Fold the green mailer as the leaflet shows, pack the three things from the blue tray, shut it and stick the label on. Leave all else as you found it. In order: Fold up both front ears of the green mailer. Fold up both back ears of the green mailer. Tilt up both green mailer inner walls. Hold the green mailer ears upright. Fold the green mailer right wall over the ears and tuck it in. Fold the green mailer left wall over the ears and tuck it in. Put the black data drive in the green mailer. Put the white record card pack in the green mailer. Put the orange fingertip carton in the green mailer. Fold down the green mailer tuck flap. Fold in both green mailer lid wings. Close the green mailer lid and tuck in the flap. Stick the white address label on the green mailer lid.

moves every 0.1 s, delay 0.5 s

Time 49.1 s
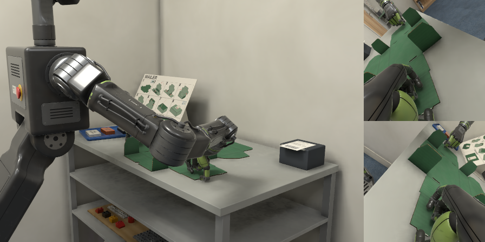C512 R514613553497600505445495583026t517518607i516575607m506543574r490540566l479539559e497559467 L448614653504600495445506583026t517482607i517426608m506457574r490460566l479461560e363557663

R496490503t499504498 L501490496t499497498
R497495502500500500500 Lt500497498
L501498497t500496498
Rt500504497
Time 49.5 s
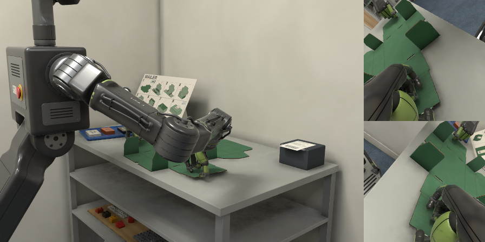C512 R514611553505600494444508583026t517517608i516574607m506543574r490540566l479539559e499558469 L448612653496600506445493583026t518482607i517426608m506457574r490460566l479461560e365555664

R497497503 L502498496t501496498
R494491507500500499500t500505497 L504492492500500501500t501496497
R491485511499500499500t500504497 L507485487501500501500
R488483515497500499500 L509483483503501501500
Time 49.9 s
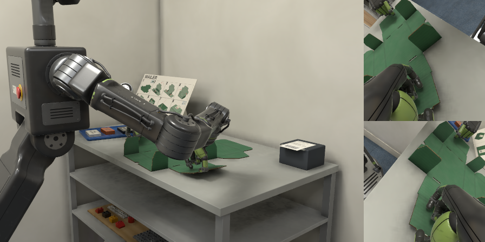C512 R514607553506599491445510583026t518518607i516574607m506543574r490540566l479539559e500557470 L448608652495599509445489583026t517482607i517426608m506457574r490460566l479461560e366554665

R486486518497499498500t500505497 L511486480503501502500
R484490520496499498500 L512491478503500503500
R484494519495500498500t500505498 L512495479504500503500t501496498e520499500
R489500513 L508500485t501496498
